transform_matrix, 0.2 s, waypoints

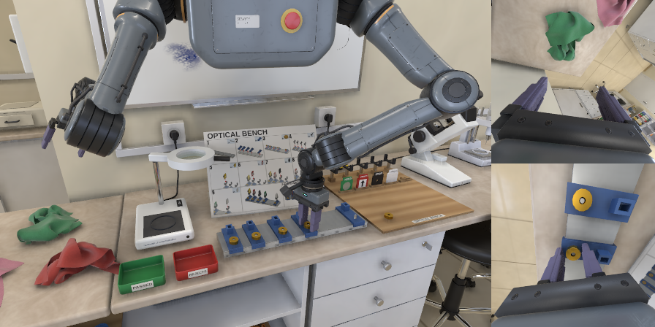R -48 -146 48, 1 0 -100, 89 47 0, 34. L 191 592 257, 0 57 -82, -48 72 50, 94. Base. Camera -766 142 562, 91 -13 -39, -14 -99 -2
right matrix: -0.465 0.885 0.005 -0.048 0.885 0.465 0.000 -0.146 -0.003 0.004 -1.000 0.048; gripper: 0.034
left matrix: -0.879 -0.477 -0.001 0.191 -0.392 0.723 0.568 0.592 -0.270 0.500 -0.823 0.257; gripper: 0.094
base: 0.000 0.000 0.000

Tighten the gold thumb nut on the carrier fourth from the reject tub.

right matrix: -0.831 0.556 -0.004 -0.047 0.556 0.831 -0.002 -0.146 0.002 -0.004 -1.000 0.048
left matrix: -0.879 -0.477 0.000 0.191 -0.392 0.723 0.568 0.592 -0.271 0.500 -0.823 0.257
